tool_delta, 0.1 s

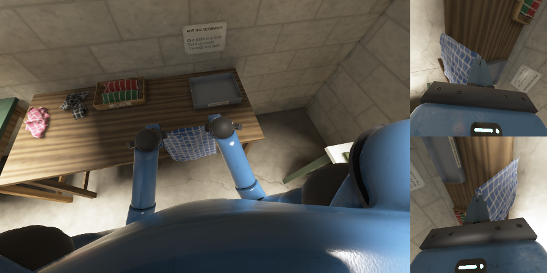R 32 642 413, -11 81 57, 15 58 -80, 3. L -211 642 366, -11 81 57, -15 -58 80, 3. Base. Camera 928, 0 88 48, 100 0 0

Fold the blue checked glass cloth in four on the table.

R500477524504500500501 L500523525496500500501 B500500500
